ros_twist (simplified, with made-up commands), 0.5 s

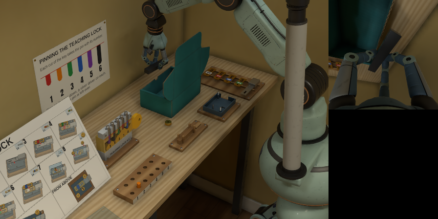R 596 -44 129, 6 -7 -100, 99 -13 7, 13, tips 0 -23 146, 6 9 141, -5 9 142. Base. Camera -421 1337 1101, 47 -67 -57, -82 -58 0

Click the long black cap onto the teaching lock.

twist: {linear: {x: -0.071, y: 0.244, z: 0.038}, angular: {x: 0.07, y: 0.04, z: 0.13}}
gripper: {position: 0.000}
thumb: {thumb_x: 0.000, thumb_y: 0.000, thumb_z: 0.000}
index: {index_x: 0.000, index_y: 0.000, index_z: 0.000}
middle: {middle_x: 0.000, middle_y: 0.000, middle_z: 0.000}
cmd_vel: {linear: {x: 0.000, y: 0.000}, angular: {z: 0.000}}
